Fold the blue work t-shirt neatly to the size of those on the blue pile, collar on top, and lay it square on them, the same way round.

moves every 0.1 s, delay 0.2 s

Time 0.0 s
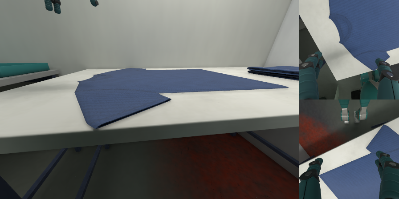C523 R535474290499600500403499526126t500425646i512574647m488574647e606429268 L444468343500600500597500474126t500575645i512426647m488426647e392430295 E516523

hold
R500497500e500503503 L500497500
R500491500e499504506 L500491500e499501504
R500484500501500500500e498500507 L500484499501500500500e499500506
R499478499e497495506 L500478499e500493505
R499473499e496490505 L500472499e502487504
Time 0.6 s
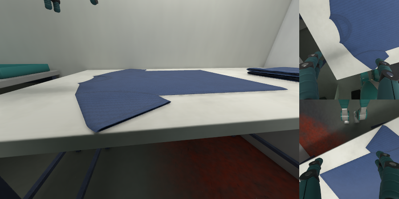C523 R535474290499600501403499526126t500425646i512574647m488574647e606431269 L444468343500600500597500474126t500575645i512426647m488426647e391432295 E516523

R500472499e495486502 L500471499500500500500e503484503
R500477499501500499500e496485500 L500476500e502484501
R500480500e497484498 L500479500e501484500
R500478500e497483497 L500478499e501482499
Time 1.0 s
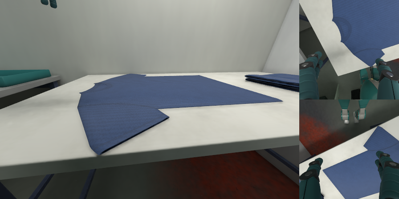C523 R535472288500600502403499526126t500425646i512574647m488574647e604438269 L443465341500600501597500474126t500575645i512426647m488426647e392437296 E516523

R500478499e497482495 L500478499501500500500e501480498
R499479499e497482494 L500479500e501481497
R500479500e497482493 L500479500e503481498
R500484501e497487493 L500484501499500500500e504485499
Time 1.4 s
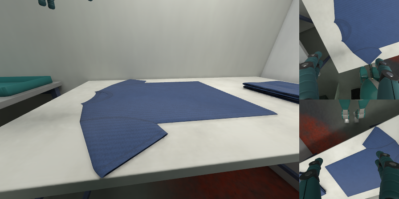C523 R534474286500600502403500526126t500425646i512574647m488574647e602442267 L443467339500600502597500474126t500575645i512426647m488426647e392441294 E516523

R500491502499500500500e497492493 L501493502e504489499
R501498503498500501500e498500496 L501501503498500500500e504497501
R501504502e500506501 L501505502e504504502
hold
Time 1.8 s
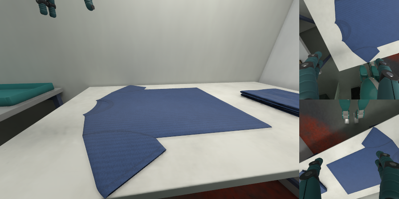C523 R534479285500600502403500526126t500425646i512574647m488574647e600448262 L443473338500600501597500474126t500575645i512426647m488426647e393446292 E516523

hold
hold
hold
B501498503
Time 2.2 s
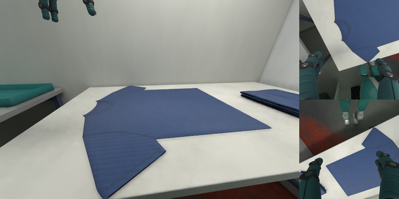C523 R534481286499600500403499526126t500425646i512574647m488574647e600450262 L443475339500600499597500474126t500575645i512426647m488426647e394447293 E516523

B502493509
B503487516
B505481523
B507476529
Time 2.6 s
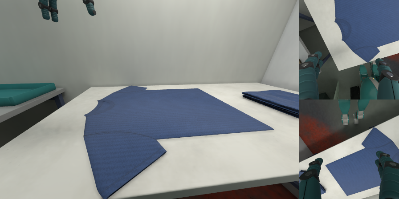C523 R534480286500600500403500526126t500425646i512574647m488574647e600449262 L443475339500600499597500474126t500575645i512426647m488426647e394447293 E516523

B508473534
B509470538
B510467542
B510466544
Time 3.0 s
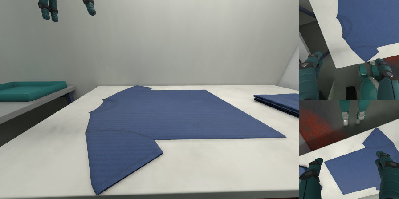C523 R534480286499600500403499526126t500425646i512574647m488574647e599449261 L443474339500600499597500474126t500575645i512426647m488426647e394447294 E516523

B510466544
B510466542
B510468540
B509471537
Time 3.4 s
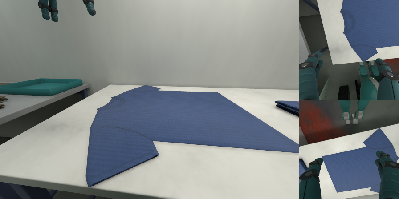C523 R534480286499600500403499526126t500425646i512574647m488574647e599449261 L443474339500600499597500474126t500575645i512426647m488426647e393447295 E516523

B508474533
B506479527
B504484521
B503489514
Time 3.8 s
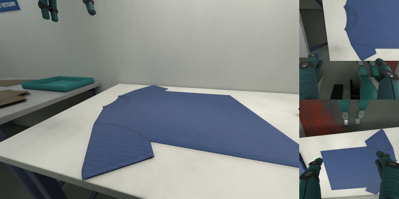C523 R534480286499600500403499526126t500425646i512574647m488574647e600449262 L443474339500600499597500474126t500575645i512426647m488426647e394447293 E516523

B502495506
hold
hold
hold
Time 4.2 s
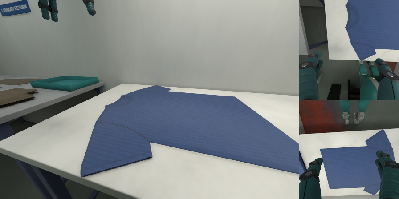C523 R534480286499600500403499526126t500425646i512574647m488574647e600449262 L443474339500600499597500474126t500575645i512426647m488426647e394447293 E516523

hold
hold
R500500500
hold
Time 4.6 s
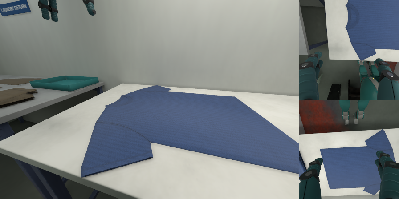C523 R534480286499600500403499526126t500425646i512574647m488574647e600449262 L443474339500600499597500474126t500575645i512426647m488426647e394447293 E516523

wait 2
E496500
E478498
E447495
E413491
